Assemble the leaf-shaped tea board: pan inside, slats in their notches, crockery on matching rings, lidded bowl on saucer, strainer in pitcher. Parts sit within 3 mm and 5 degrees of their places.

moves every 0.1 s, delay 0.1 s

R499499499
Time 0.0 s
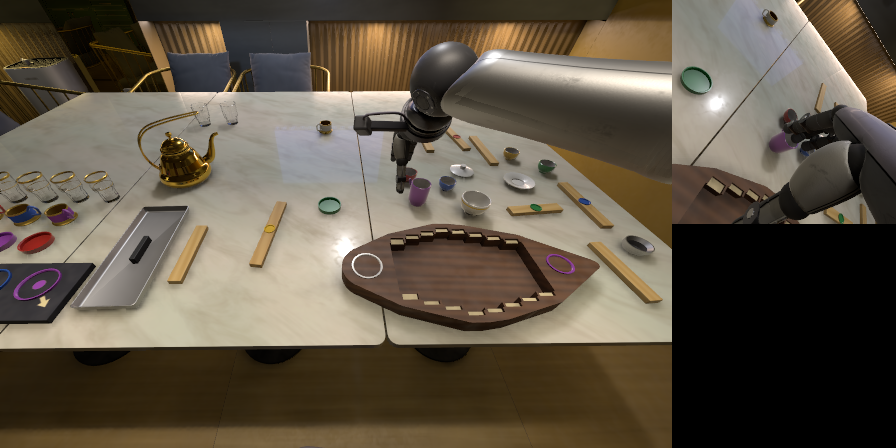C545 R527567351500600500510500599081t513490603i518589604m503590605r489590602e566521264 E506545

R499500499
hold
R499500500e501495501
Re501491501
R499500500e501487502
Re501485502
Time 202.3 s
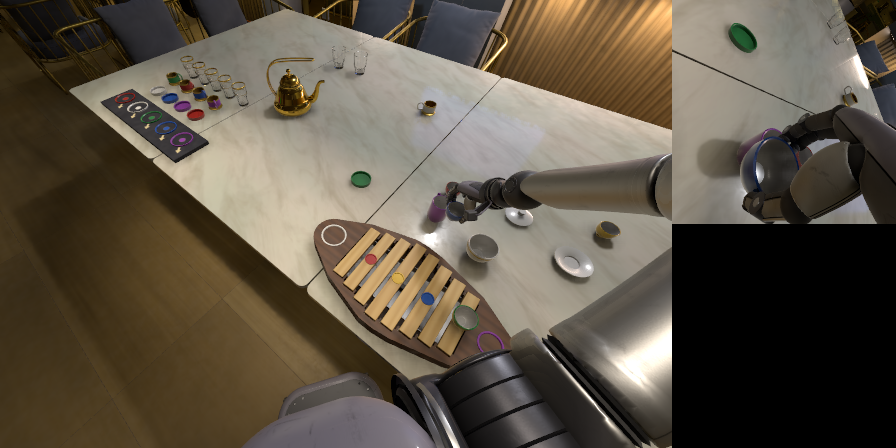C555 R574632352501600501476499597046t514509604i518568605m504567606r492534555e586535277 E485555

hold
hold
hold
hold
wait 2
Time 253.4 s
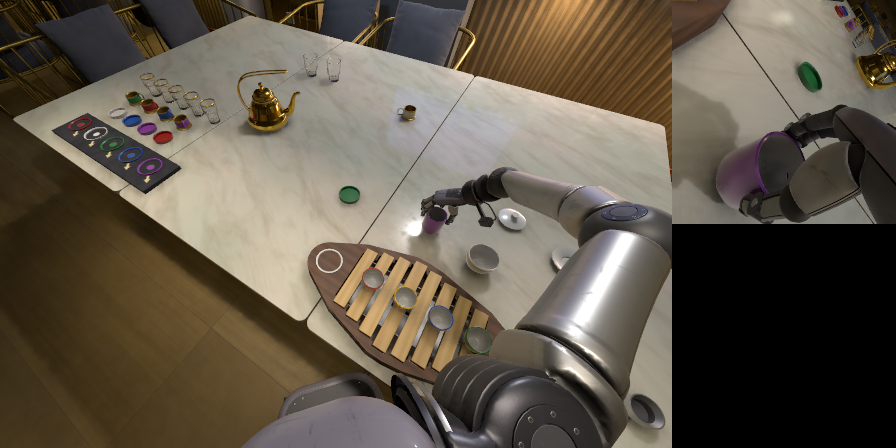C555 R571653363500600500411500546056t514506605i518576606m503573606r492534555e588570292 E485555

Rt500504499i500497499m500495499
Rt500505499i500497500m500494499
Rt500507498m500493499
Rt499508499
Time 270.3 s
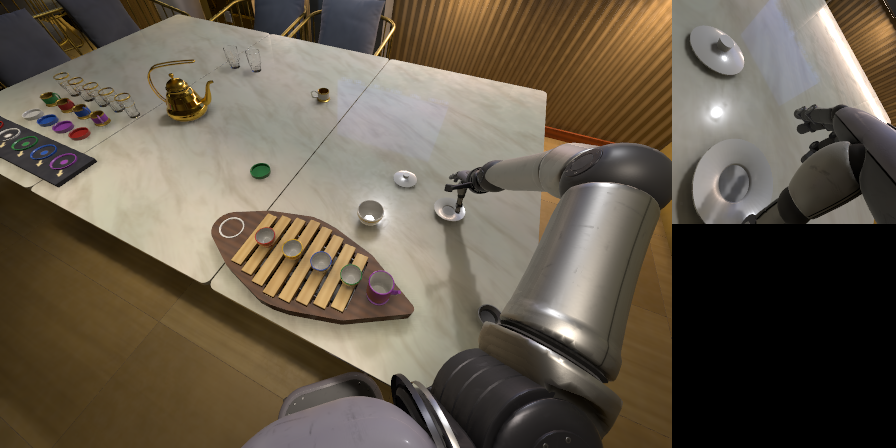C555 R587650379500600500514500599081t513479599i520607595m504604602r489569592e575555300 E485555

R499523498r500505502
Rr500504502
Rr500504502
Rr500504502
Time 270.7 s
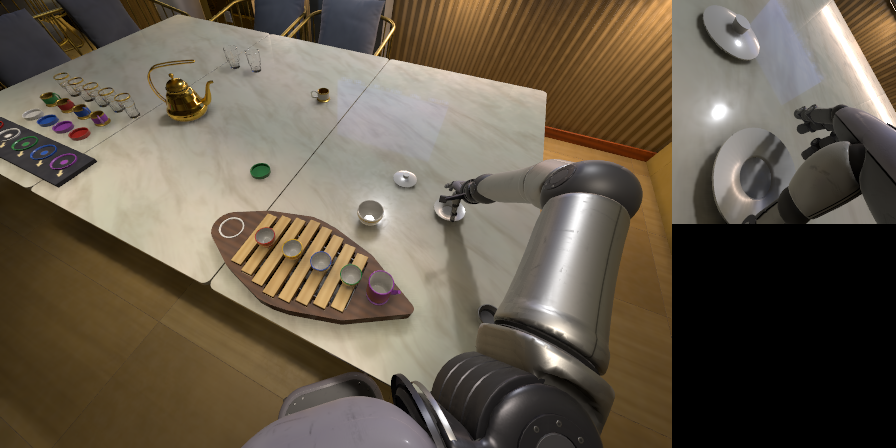C555 R587658379500600501514499599081t513479599i520607595m504604602r489575595e575562302 E485555

Rr500504502
Ri500499500r500504502
R499501499r500504501
R499507500r500504501
R500514500i500502499r500504501
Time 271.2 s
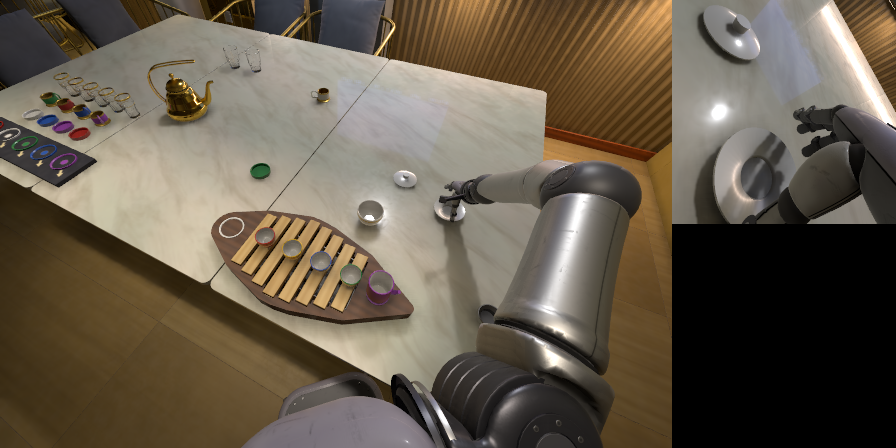C555 R587658379500600501514499599081t513479599i520605596m504604602r489580598e575563303 E485555

R500519500500501499500r500504501
R500519500r500504501
R499513500r500504501
Rr500504501
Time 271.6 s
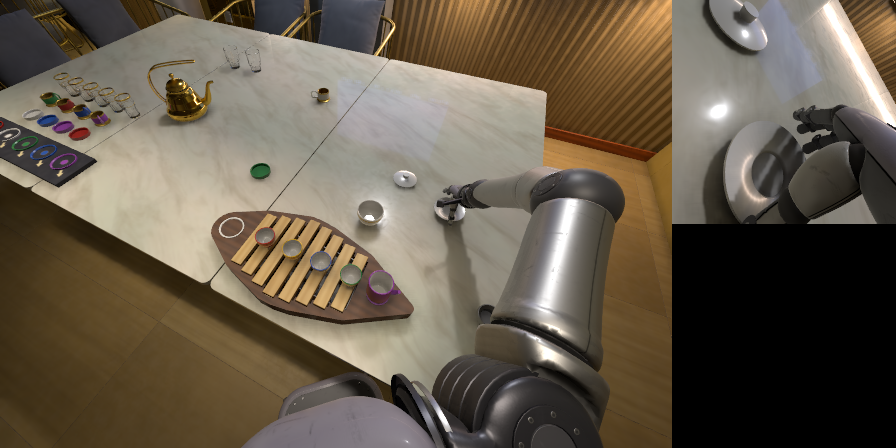C555 R587664379500600500515500599081t513479599i520606596m504604602r489586599e575567304 E485555

Rr499504500
Rr499504500
Rr499504500
Rr499504500
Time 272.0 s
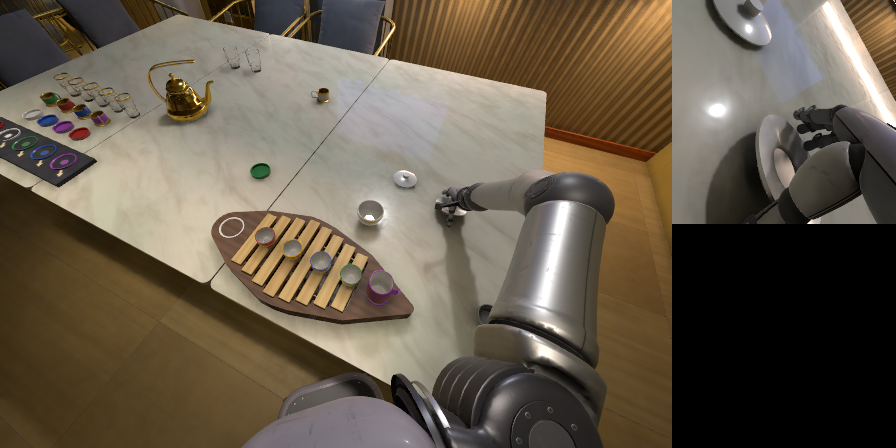C555 R587665379501600501515499599081t513479599i520606595m504604602r489590599e574569304 E485555

Rr500504500
R499499499r500504499
Rr500504499
Rr500505499
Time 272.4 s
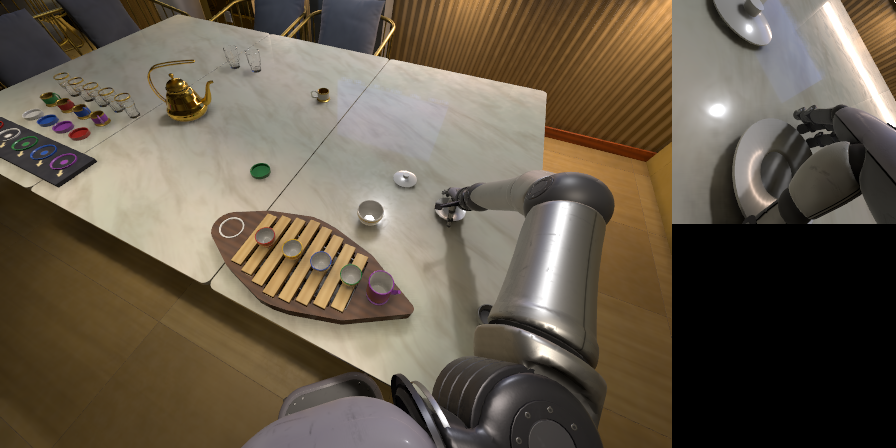C555 R587666379501600501515499599081t513479599i520606595m504604602r488596599e574569304 E485555

hold
Rt500502501m500496501r501496502
Rt500510504m500489503r502489504
Rt499512505
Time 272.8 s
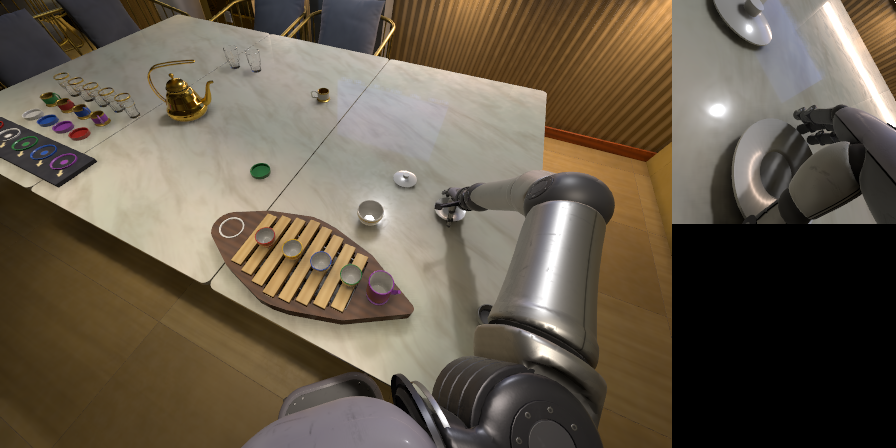C555 R587666379501600501515499599081t513480599i520606595m504602603r488598599e574569304 E485555

Rm500491502r501493502
Rm500493500r500497501
Rt500507502m500494500r500496501
Rt500511503m499493500r500494502
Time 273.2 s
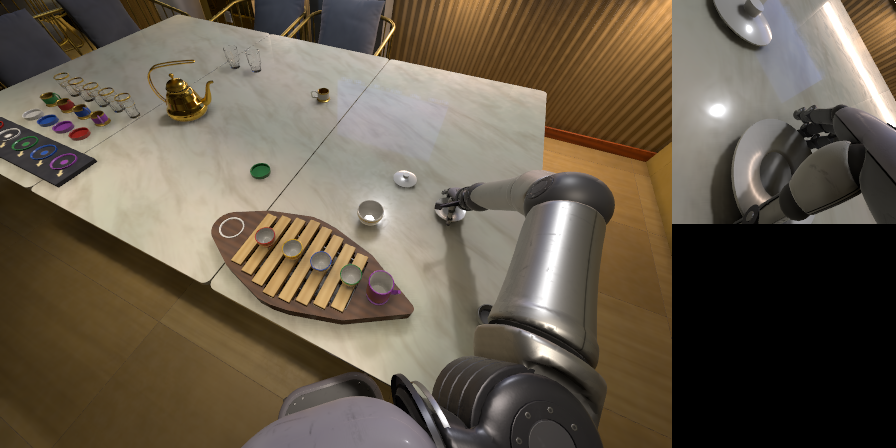C555 R587665379501600501515499599081t513487603i520606595m504592605r489591602e574569304 E485555

Rt500512503m499490500r500493502
Rm499489501r500492502
Rm500487501r501492502
Rm501488502r502493502
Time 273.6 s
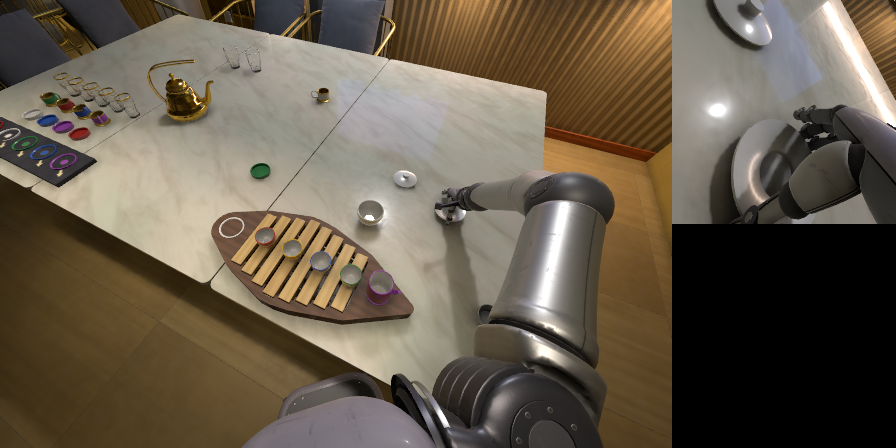C555 R587665379501600501515499599081t514488603i520606595m502590604r489588602e574569304 E485555

hold
hold
R499492499
R499484499
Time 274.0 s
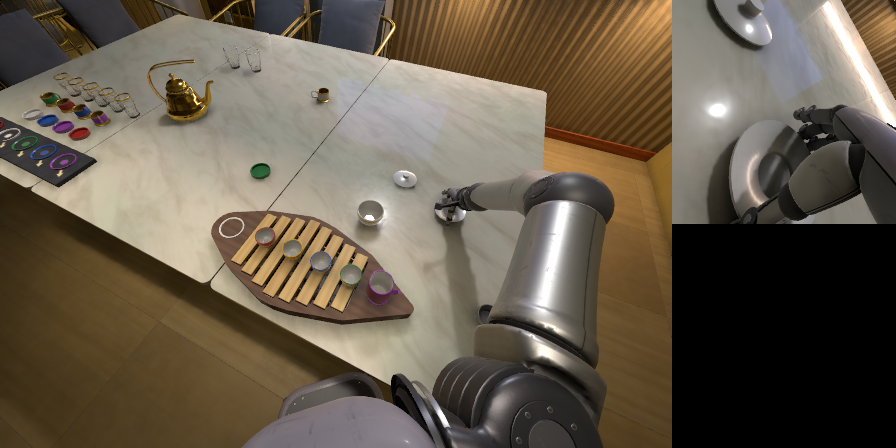C555 R587666379501600501515499599081t514487602i520606595m503588605r490587603e574569304 E485555

R499471499
R499459498500499500500
R495446495500497500500
R490439490500494500500
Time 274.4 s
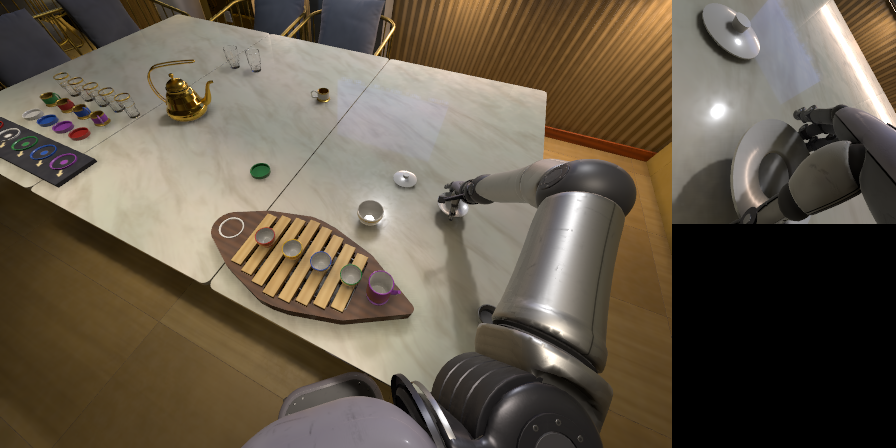C555 R587657379500600501514499599081t515487602i520606595m503588605r490587603e574563303 E485555

R481444481500490500500
R474453475500486501500
R473467474500486501500
R477478479500488501500
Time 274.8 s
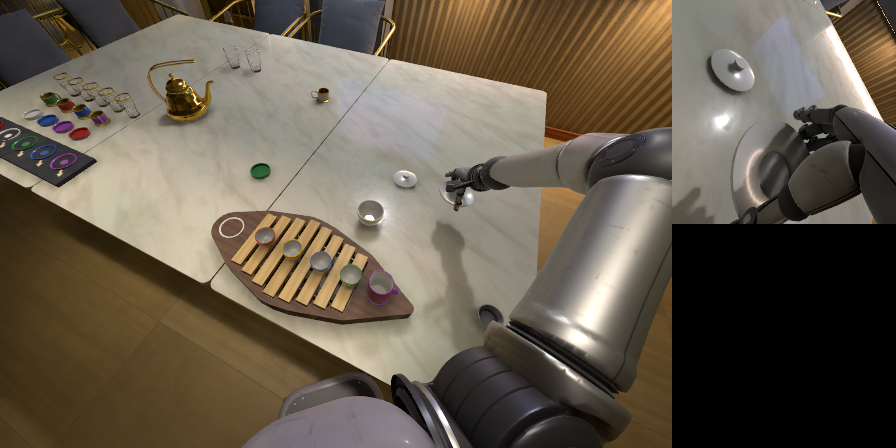C555 R581640374500600501503499600081t515487602i520606595m503588605r490587603e577547297 E485555

R485488486500492500500
hold
R496497497
R498498499500499500500
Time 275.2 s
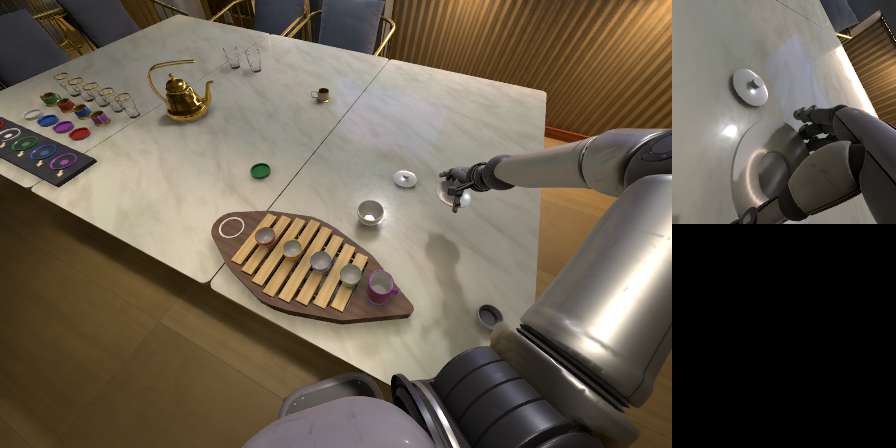C555 R576636369500600501495499600081t515487602i520606595m503588605r490587603e579542291 E485555

hold
hold
hold
B500505507
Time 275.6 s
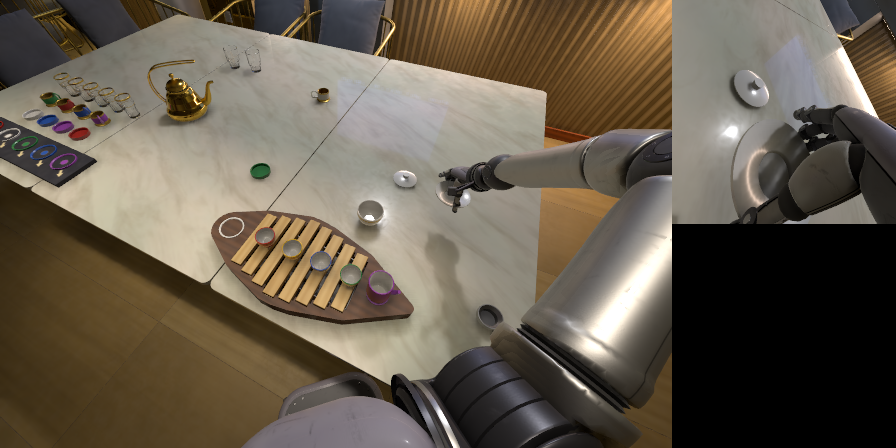C555 R576636369499600501494499600081t515487602i520606595m503588605r490587603e579542291 E485555

B500513519
B501522532
B501530543
B500537554
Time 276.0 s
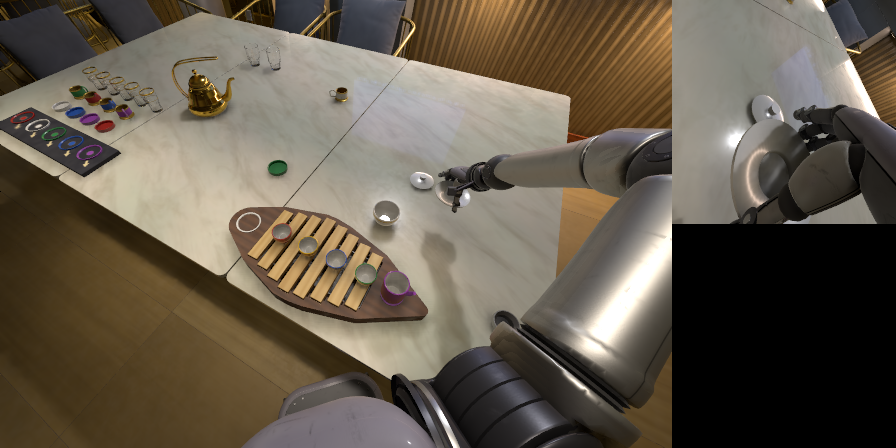C555 R575636369499600501494499600081t515487602i520606595m503588605r490587603e581542290 E485555

B500542563
B499547569
B499550573
B499551575
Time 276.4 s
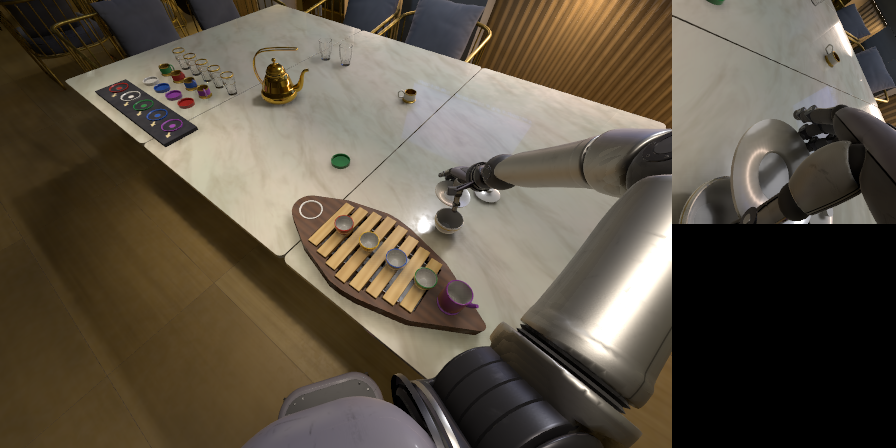C555 R576636369499600501494499600081t515487602i520606595m503588605r490587603e583542289 E485555

B499550575
B499548571
B500544565
B500538558
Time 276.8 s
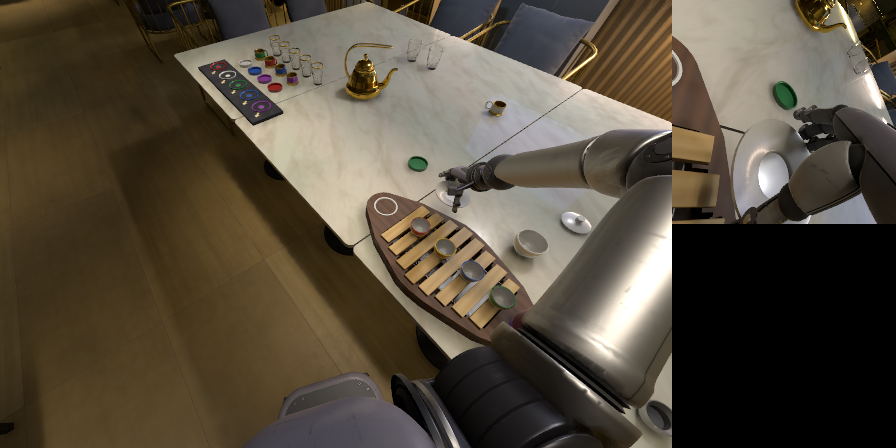C555 R576636369500600501494499600081t515487602i520606595m503588605r490587603e584542289 E485555

B500532548
B500525537
B500516524
B500507511
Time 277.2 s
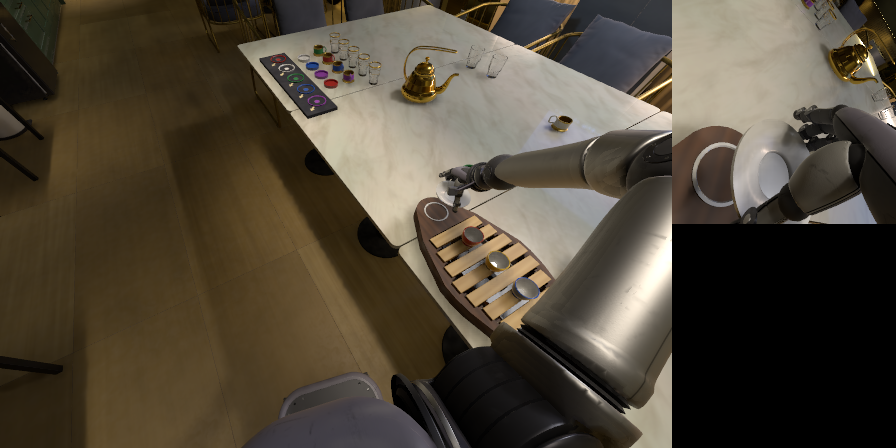C555 R577636369500600501494499600081t515487602i520606595m503588605r490587603e582542291 E485555

hold
hold
hold
hold
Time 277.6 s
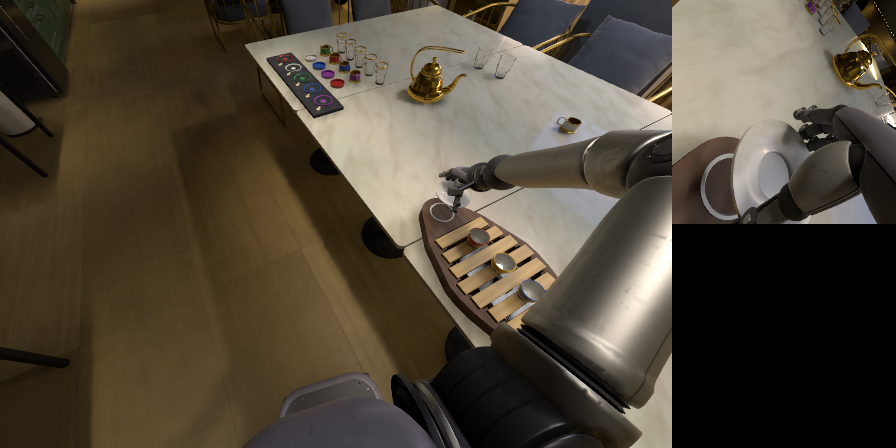C555 R576636369499600501494499600081t515487602i520606595m503588605r490587603e579542291 E485555

hold
hold
hold
R500511501500500496500
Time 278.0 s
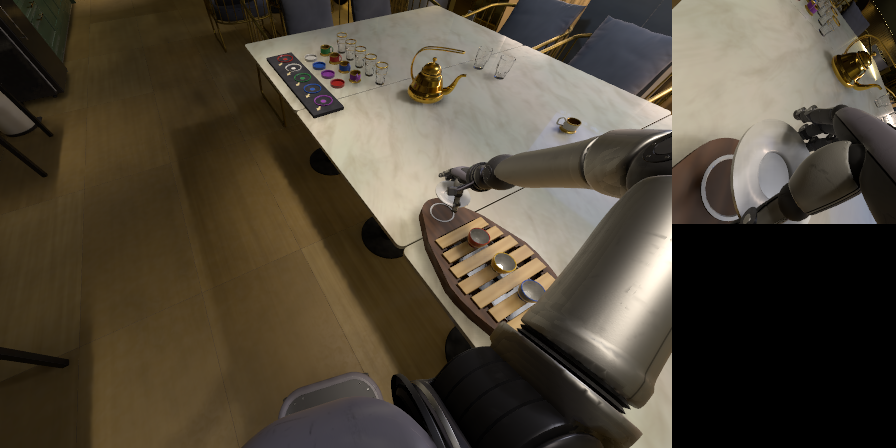C555 R576636369499600501494499600081t515487602i520606595m503588605r490587603e579542291 E485555

R500523504499500493500
R500536505499500492500
R499542505499500492500
R499538502
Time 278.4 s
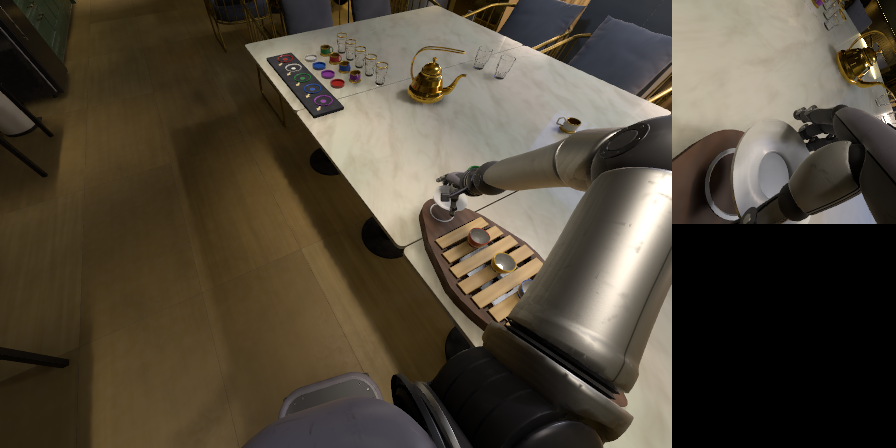C555 R577644371506600500494500600081t515487602i520606595m503588605r490587603e575544296 E485555

R499530500
R499518499
hold
hold
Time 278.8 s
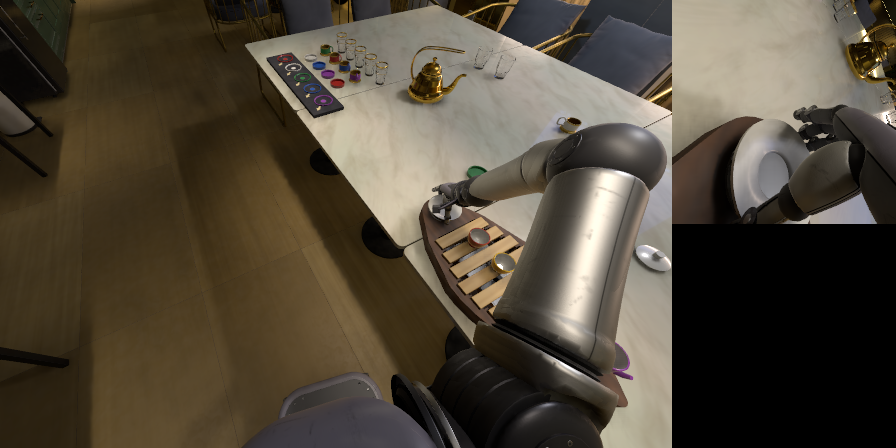C555 R577653371509600500494501600081t515487602i520606595m503588605r490587603e570550303 E485555

hold
hold
R499499499
R499501499
R499503499
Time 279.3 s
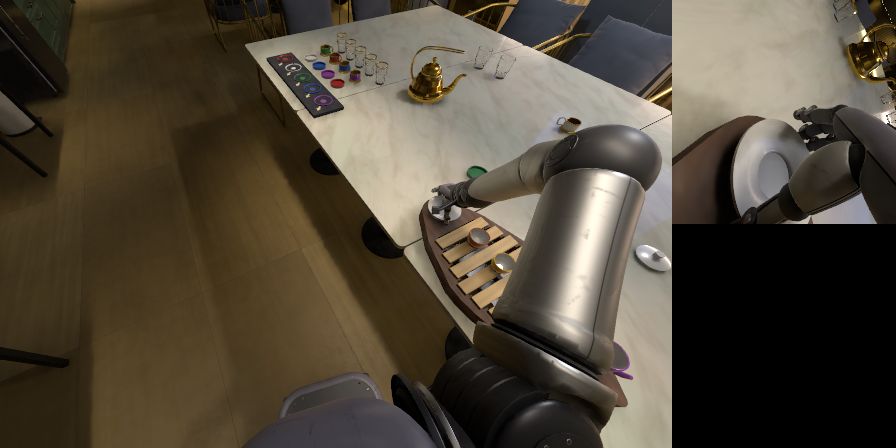C555 R577654371509600500494501600081t515487602i520606595m503588605r490587603e569551303 E485555

R499506499
hold
hold
hold
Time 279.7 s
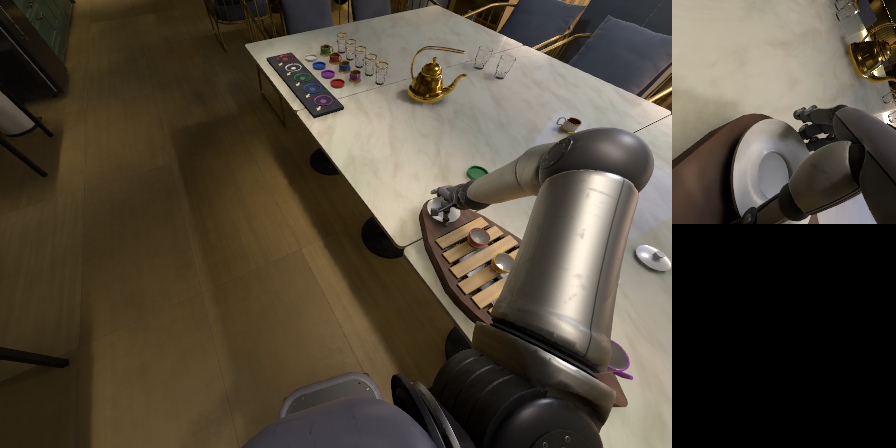C555 R577656371509600500494501600081t515487602i520606595m503588605r490587603e569552304 E485555

hold
Rt498491496m500511498r499512496
Rm500514496r498514495
Rt497492497m500514496r498514495
R499500499t499495497m500511496r499509496
Rt500498499m500504500r500502499
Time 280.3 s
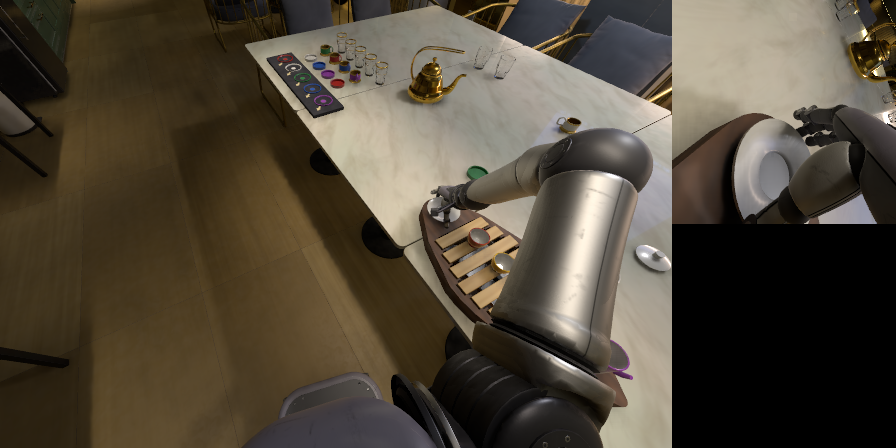C555 R577656371509600500494501600081t513480599i520606595m503600602r488599599e569552304 E485555

Rt501498499m500501501
Rm500498502r501498501
hold
Rr500499500
hold
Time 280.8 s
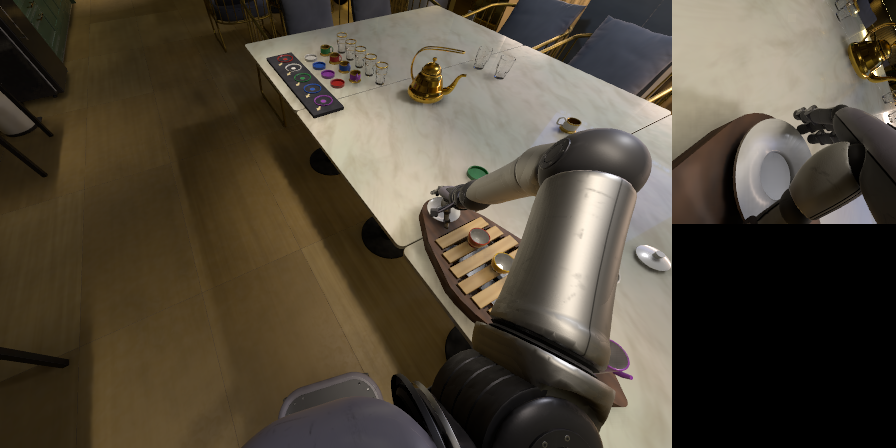C555 R577656371509600500494501600081t513479599i520606595m503603603r488600598e569552304 E485555

hold
R499492499
R499484499
R499472500
R499463499499499500500
R498457501499493503500
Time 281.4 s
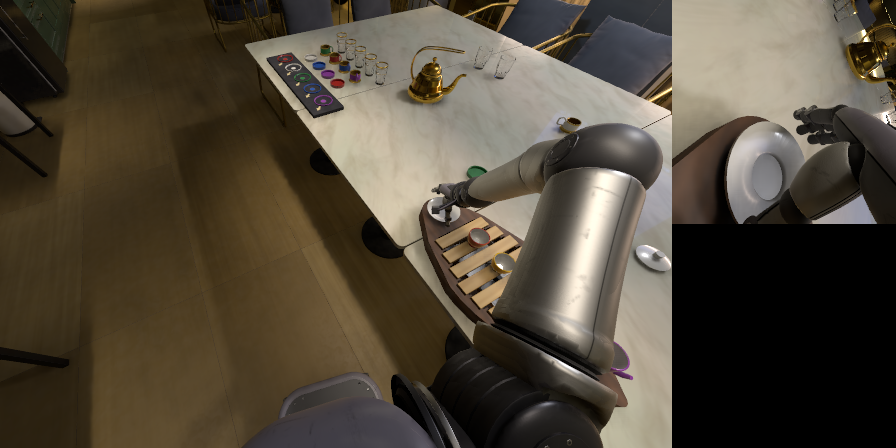C555 R577652371509600500494501600081t513480599i520606595m503603603r488601598e569549303 E485555

R497457502499486506500
R497465503499483508500
R499474503500484507500
R499485501500489505500
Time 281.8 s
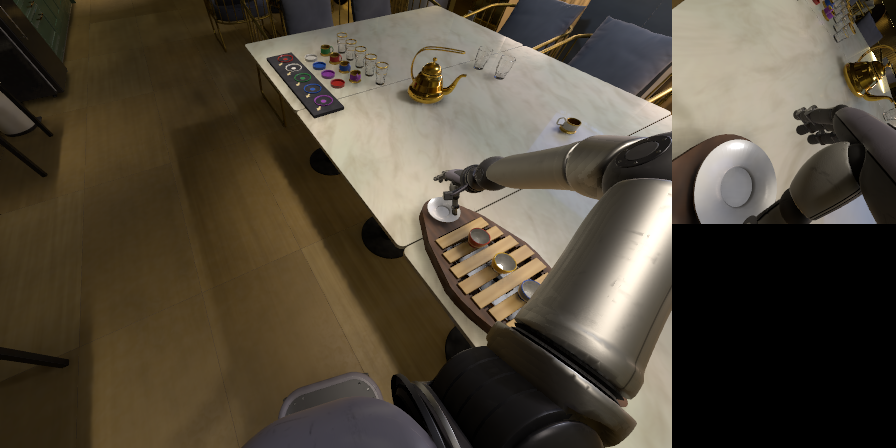C555 R576640372504600499483501599081t513480599i520606595m503603603r488601598e581547293 E485555

hold
R499496500
hold
hold
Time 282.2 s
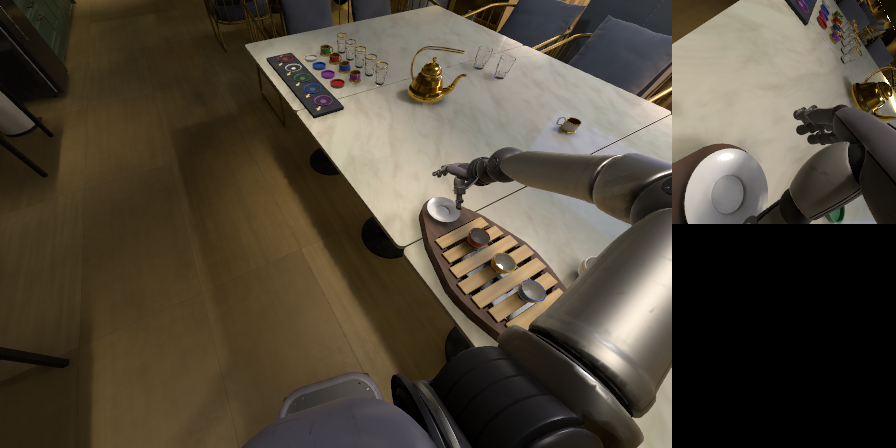C555 R576636372500600500474501597081t513480599i520606595m503603603r488601598e588552288 E485555

hold
B500499499
B498494491
B496486477
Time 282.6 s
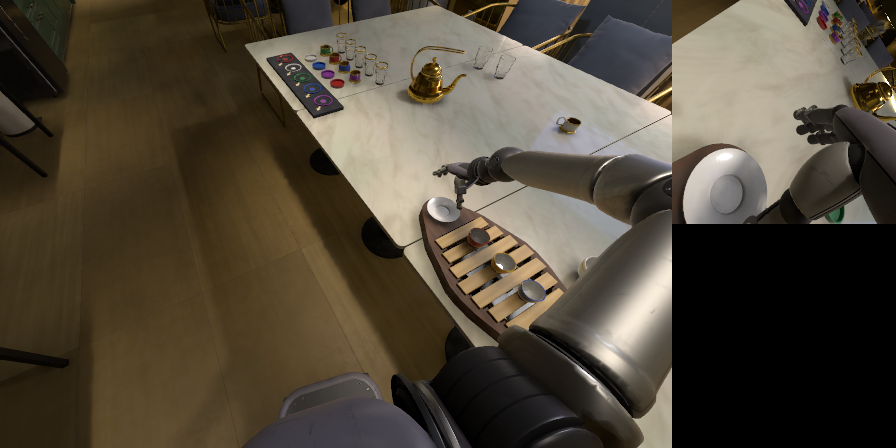C555 R576636372500600500474500597081t513480599i520606595m503603603r488601598e588553288 E485555

B493476461
B490467447
B487461437
B486459432
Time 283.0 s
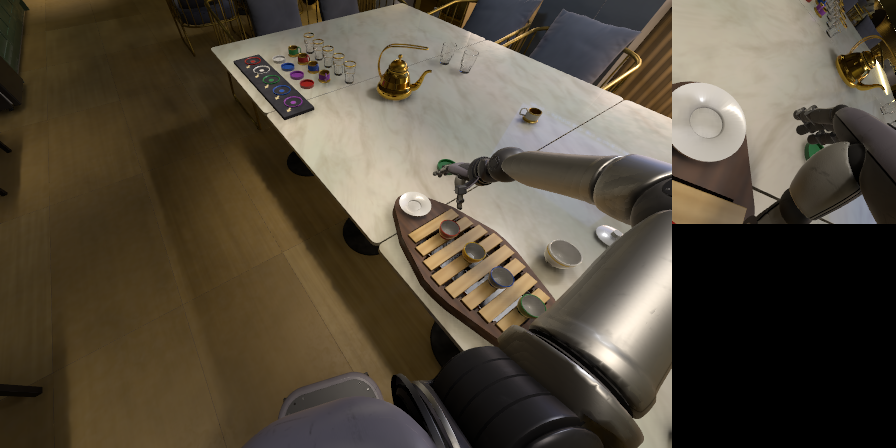C555 R576636372500600499474501597081t513480599i520606595m503603603r488601598e589553287 E485555

B486459431
B487461435
B489466444
B491473456
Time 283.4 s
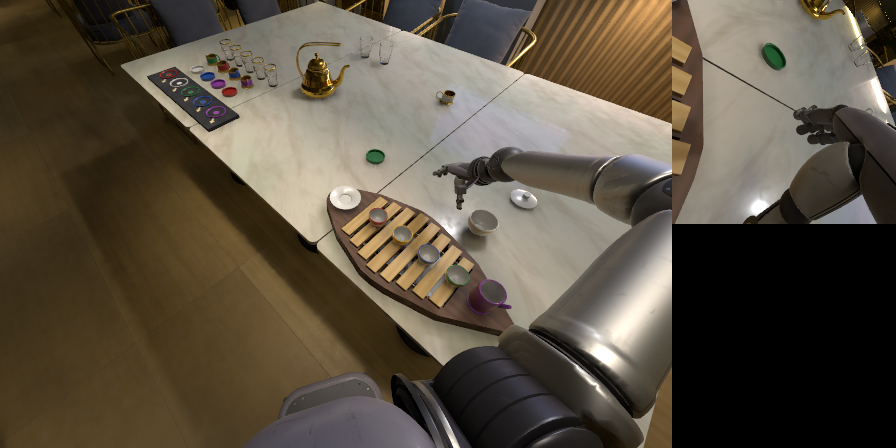C555 R575636372500600500474500597081t513480599i520606595m503603603r488601598e587553288 E485555

B494483471
B498493487
hold
hold
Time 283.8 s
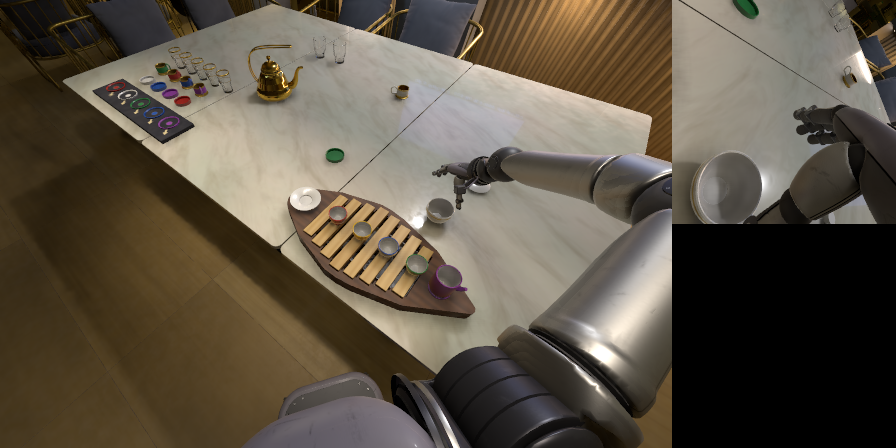C555 R575636373500600500474500597081t513480599i520606595m503603603r488601598e586552288 E485555

hold
hold
hold
hold
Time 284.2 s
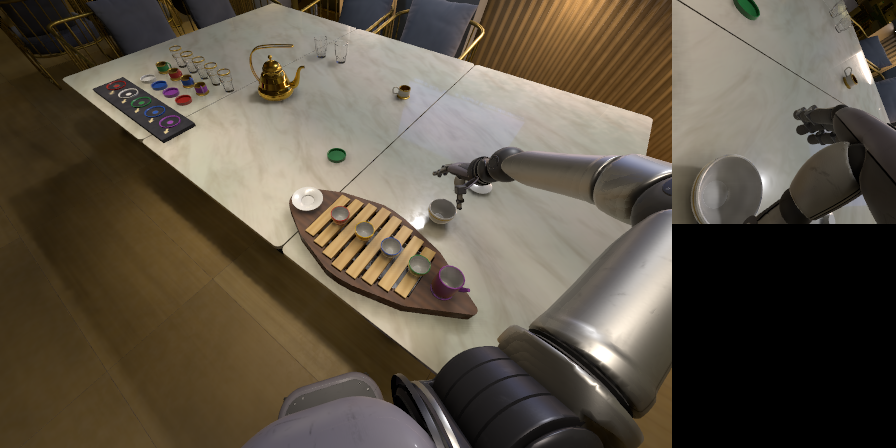C555 R576636372500600500474500597081t513480599i520606595m503603603r488601598e588553288 E485555

hold
R500512498
R502525497
R503535496
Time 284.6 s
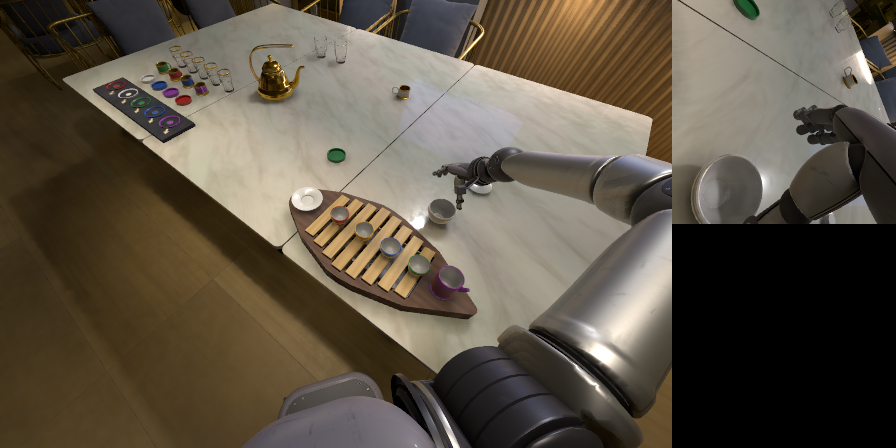C555 R576637372500600500474500597081t513480599i520606595m503603603r488601598e588553288 E485555

R502536497
R501526498
hold
hold
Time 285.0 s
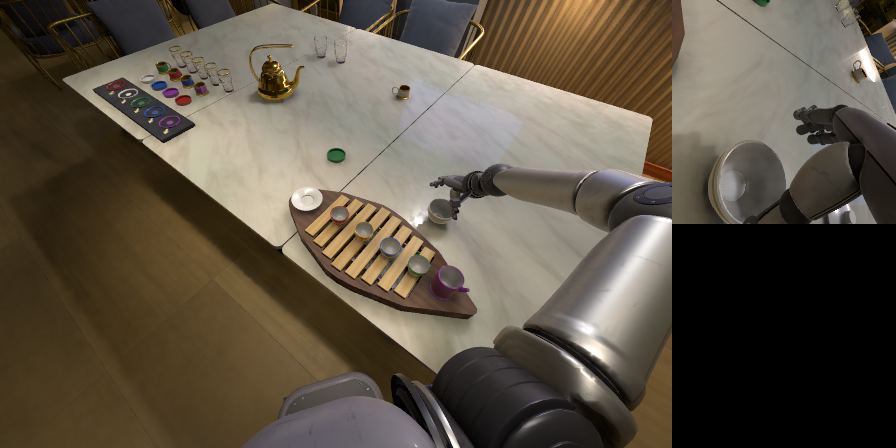C555 R576647372500600499474501597081t513480599i520606595m503603603r488601598e588559290 E485555

hold
R499500499
hold
R499501499
R500509499501501500500
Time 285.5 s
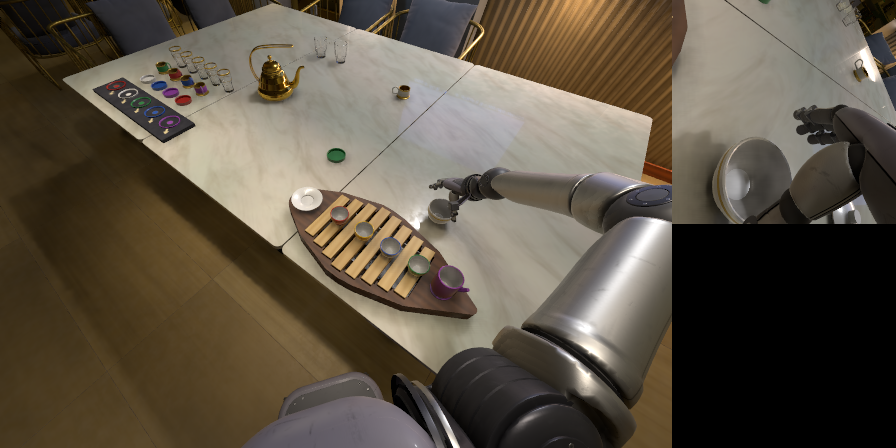C555 R577649372500600500474500597081t513480599i520606595m503603603r488601598e588560290 E485555

R500518499
R500523500
R499523500
R499516499
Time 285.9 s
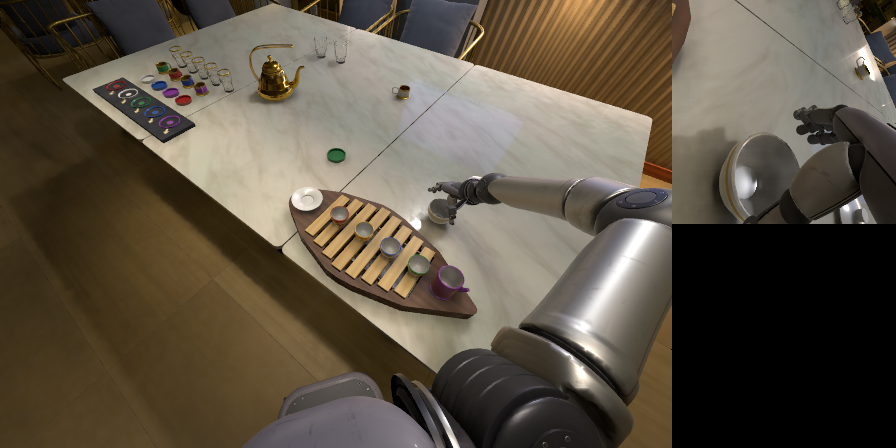C555 R577653372500600500475500597081t513480599i520606595m503603603r488601598e588563292 E485555

R499508499
hold
hold
hold
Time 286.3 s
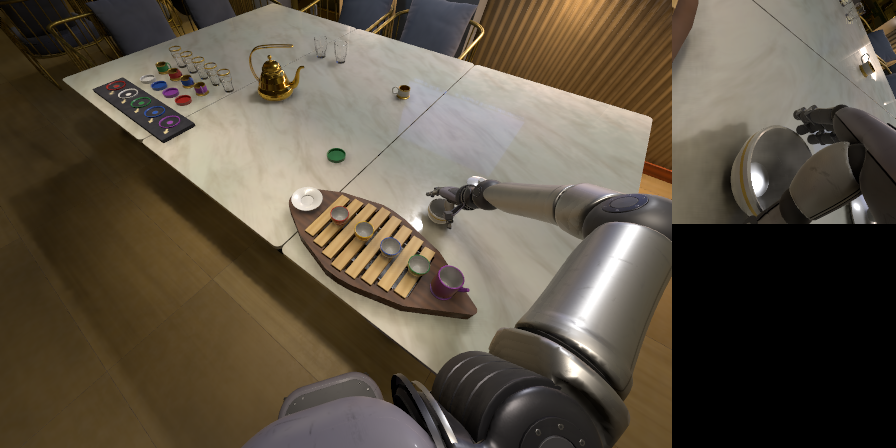C555 R577658372500600500475500597081t513480599i520606595m503603603r488601598e587566292 E485555

hold
Rt500506503m500489503r501489504
Rt499516505m500486504r501488505
Rt499516505m500486504r501488504
Rt500513503m500490501r501492501
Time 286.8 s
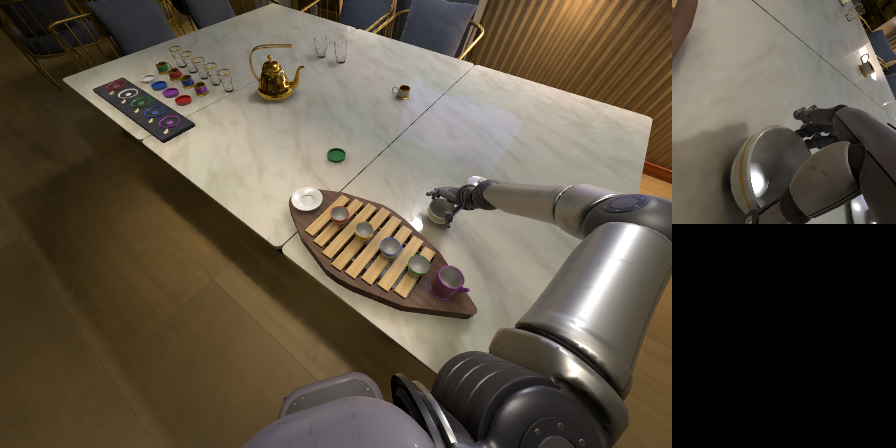C555 R577658372500600500475500597081t513488603i520606595m503592606r489591602e587566292 E485555

Rm500493500
Rt500501500r500496500
Rt499497499m500495499r500496500
Rt499499500m500495499
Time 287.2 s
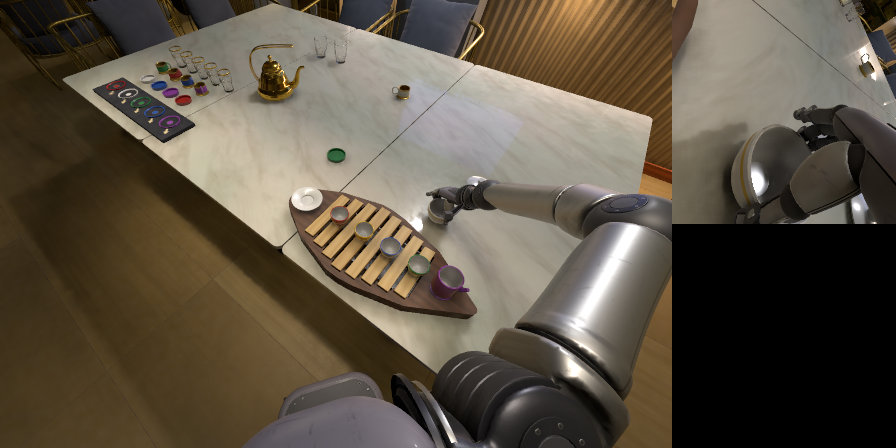C555 R577658372500600500475500597081t513496604i520606595m503585606r490584602e587566292 E485555

Rt499502500
Rt499504501
hold
Rt499505501m500497500
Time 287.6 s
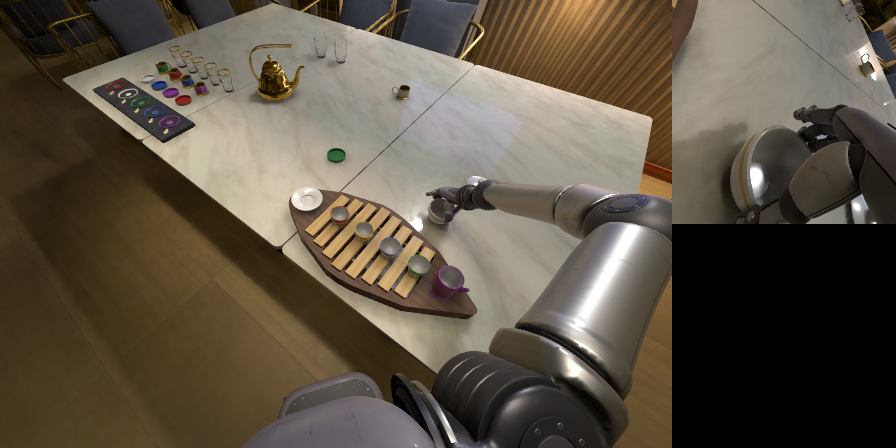C555 R577658372500600500475500597081t512494604i520606595m503583606r490582602e587566292 E485555

hold
hold
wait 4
R499490500
R499480500
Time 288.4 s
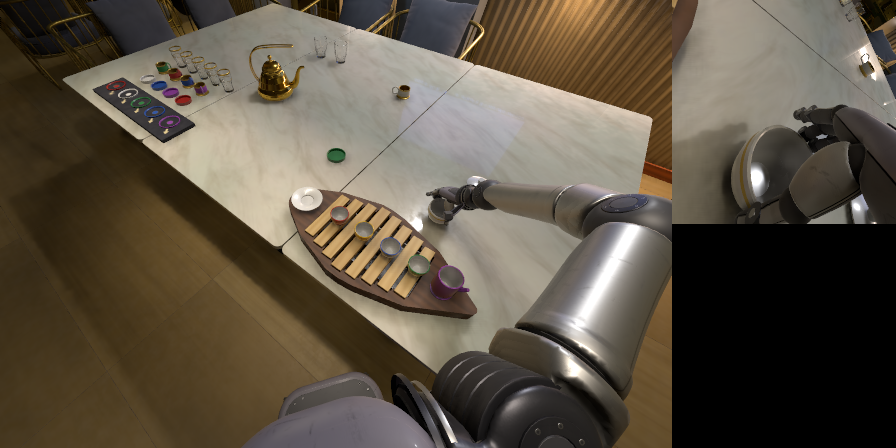C555 R577658372500600500475500597081t512495604i520606595m503583605r490582602e587566292 E485555

R498463500
R496450499500499500500
R482444500500497500500
R465446501500494500500
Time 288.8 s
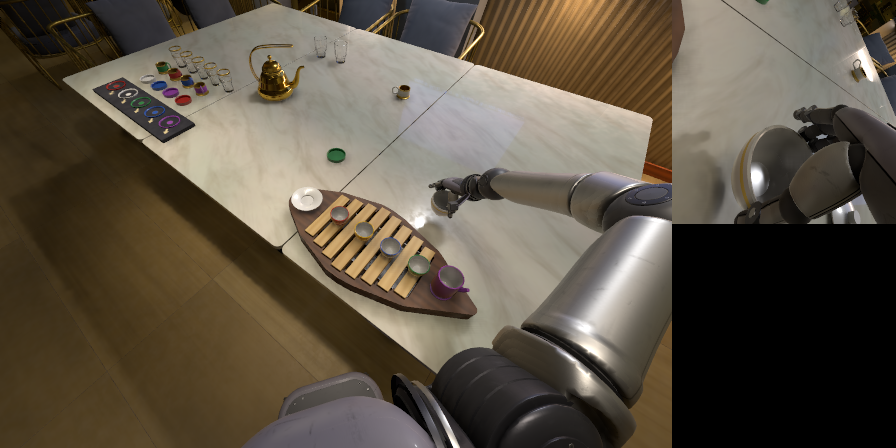C555 R576647372500600501474499597081t512495604i520606595m503583605r490582602e588560291 E485555

R445459503500490500500
R430474505500488500500
R421485506499486500500
R417491506499485500500
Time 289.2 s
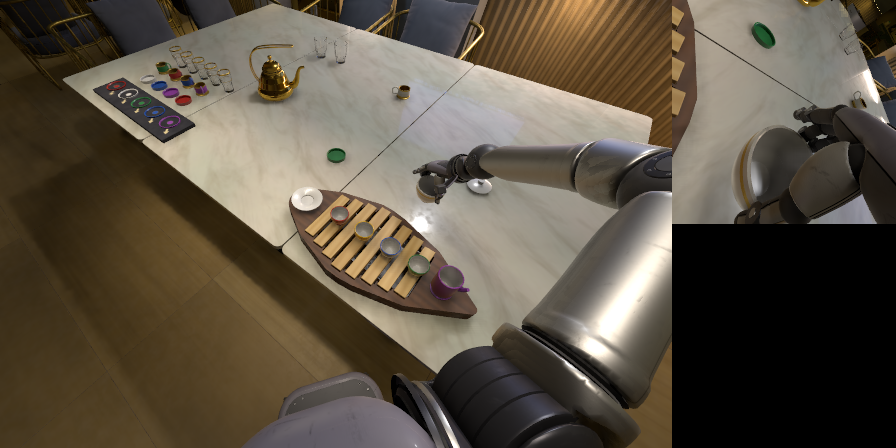C555 R559634374500600501464499593081t512495604i520606595m503583605r490582602e583549292 E485555

R415493506500485500500
R415493505500485500500
R415493505500485500500
R415493505500485500500e461504523
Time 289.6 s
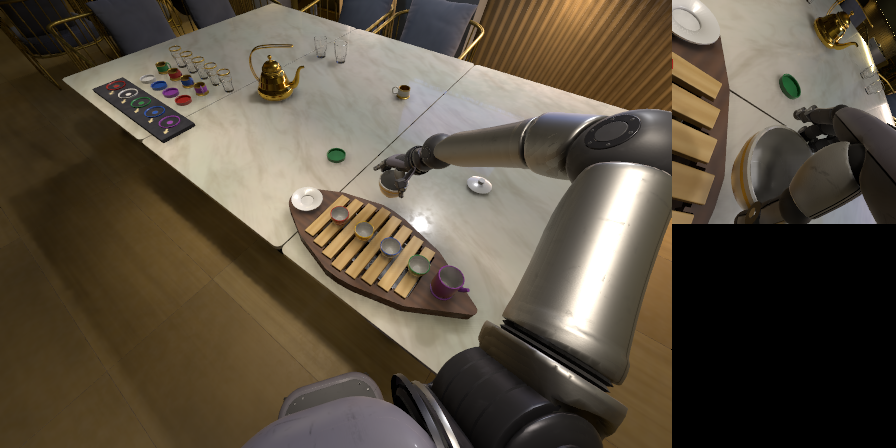C555 R533632376500600500450500586081t512495604i520606595m503583605r490582602e570545300 E485555

R415493505500485500500e461508522
R416493505500485500500e459511521
R416493505500485501500
R417493505500485501500
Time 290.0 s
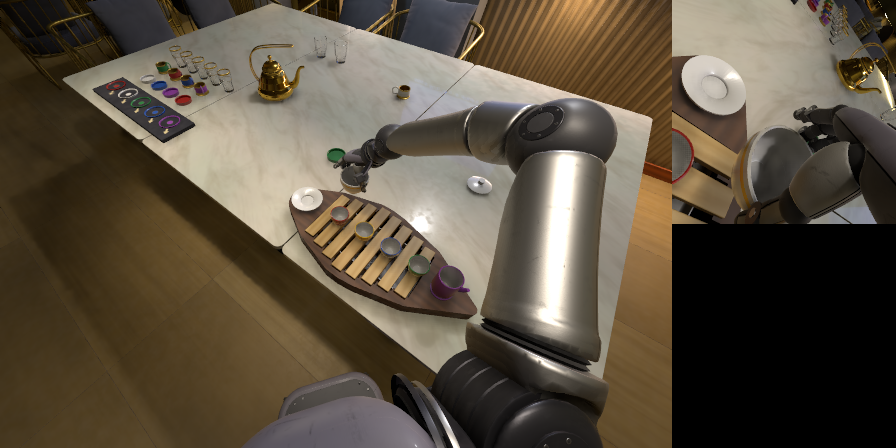C555 R506630378501600500436501577081t512495604i520606595m503583605r490582602e557546307 E485555

R423493504500486501500
R433494504500488501500
R450495502501491501500
R467496501
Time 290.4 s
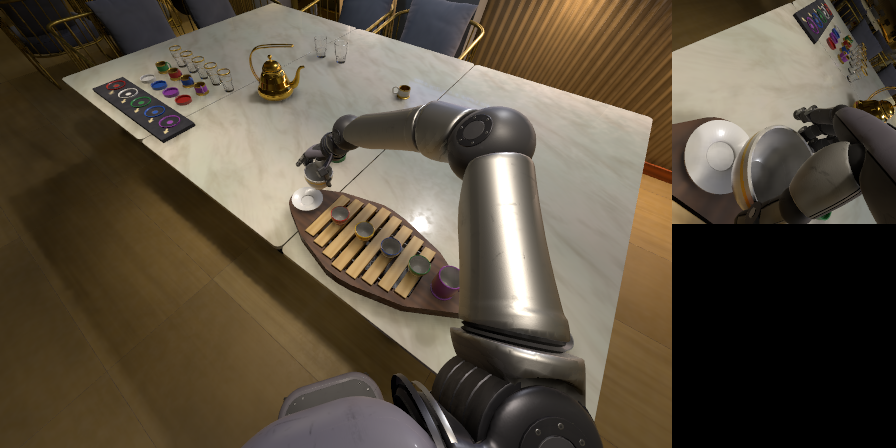C555 R483628380500600499425501566081t512495604i520606595m503583605r490582602e544551312 E485555

R479497500501496500500
R485498500
R490498500
R494498499500499500500
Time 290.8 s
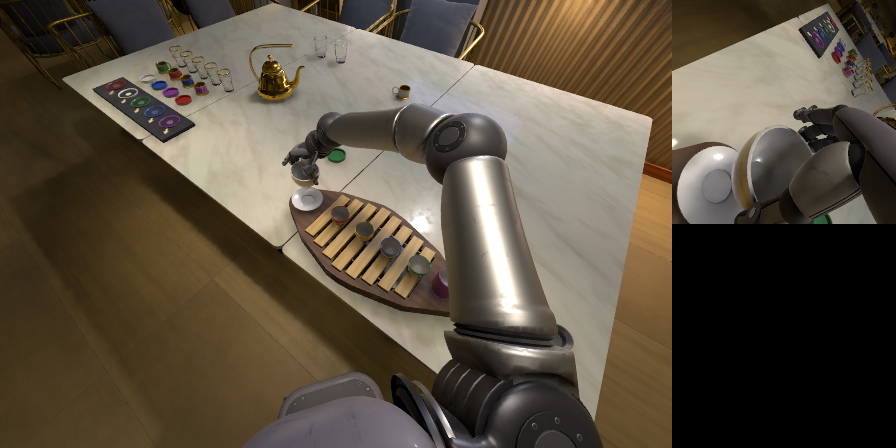C555 R476628380500600500422500563081t512495604i520606595m503583605r490582602e538554314 E485555

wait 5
R500499498
hold
hold
R500499499
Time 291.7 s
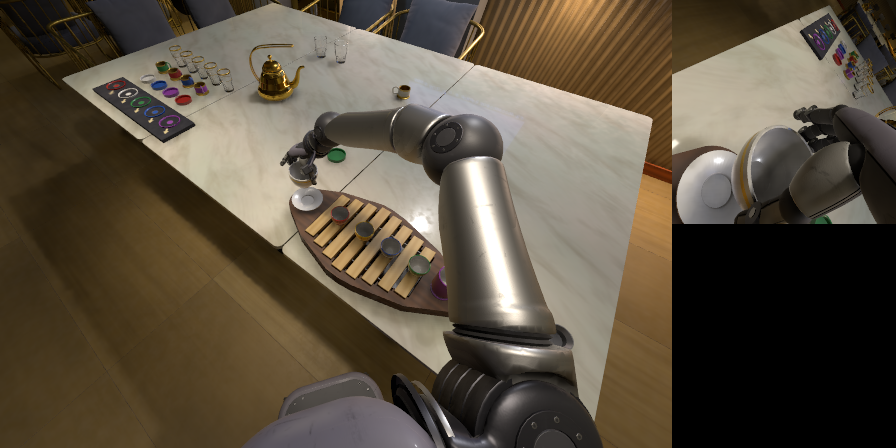C555 R475628380500600500422500563081t512495604i520606595m503583605r490582602e537555314 E485555

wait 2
R500510499500500499500
R500521498
R500533498500500498500
R500538499500500498500
